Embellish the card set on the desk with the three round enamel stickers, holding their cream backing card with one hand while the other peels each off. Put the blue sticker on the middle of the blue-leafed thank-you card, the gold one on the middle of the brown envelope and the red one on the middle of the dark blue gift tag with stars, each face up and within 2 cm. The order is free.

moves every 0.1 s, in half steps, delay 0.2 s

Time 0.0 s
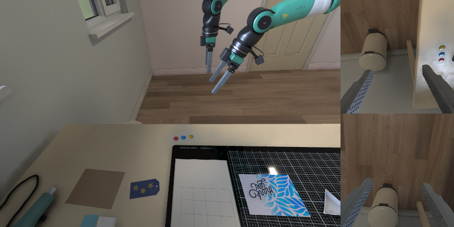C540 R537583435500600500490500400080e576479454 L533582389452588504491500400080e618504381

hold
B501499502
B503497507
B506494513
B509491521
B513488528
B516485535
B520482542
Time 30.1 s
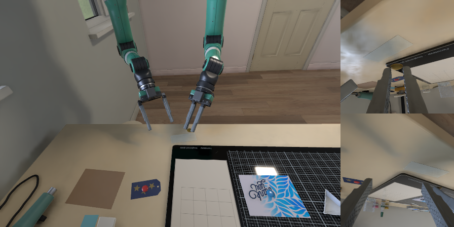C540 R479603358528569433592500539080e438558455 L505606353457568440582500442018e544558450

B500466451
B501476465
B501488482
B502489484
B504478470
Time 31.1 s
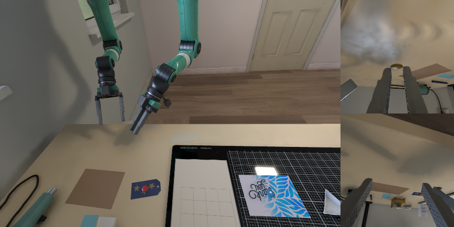C540 R426603368509569428599500512080e416558472 L449606356442567454563500422018e517558438

hold
hold
hold
hold
hold
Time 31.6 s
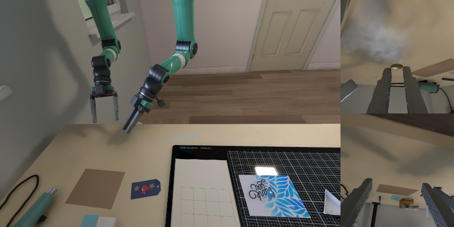C540 R422603370507569428600500509080e412558475 L445606357441567455560500420018e512558437

L493498477500494500500
L484496452502490499500
L473498422503482496500
L468502402505478496500
L465506390503476496500
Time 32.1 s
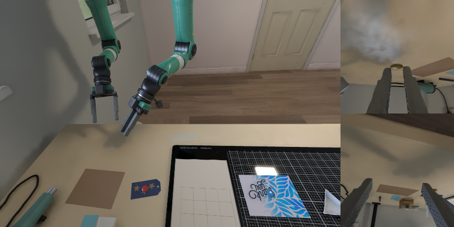C540 R422604370507569428600500509080e412558475 L443606353443568454563500422018e510558435

L463508387503476496500
L463512387503478496500
L464514389505478496500
L464518389505478496500
L466522392505480496500
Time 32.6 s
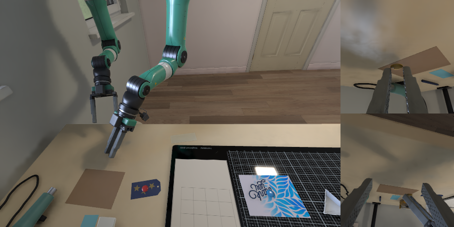C540 R422603370507569428600500509080e412558475 L435608329453570447576501435018e498558415

L470528410503484496500
L478532431503488496500
L488530461
L497524484
L501516497
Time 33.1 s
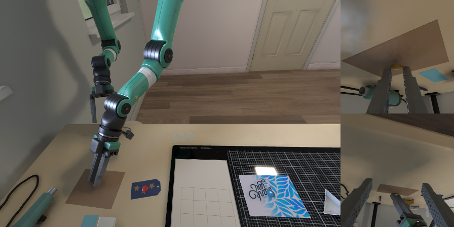C540 R422603370507569428600500509080e412558475 L428614308462573443583500445018e484547393

hold
hold
L501502502
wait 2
L501502502500500500510
L501502502500500500507
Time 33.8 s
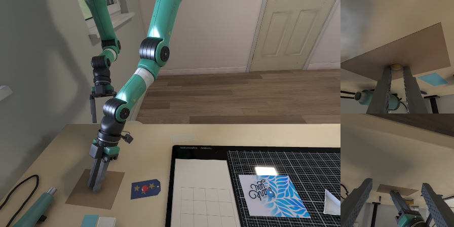C540 R422603370507569428600500509080e412558475 L428616307463573443584500445018e481544389

hold
hold
hold
L502494499
L505488497
L515486490
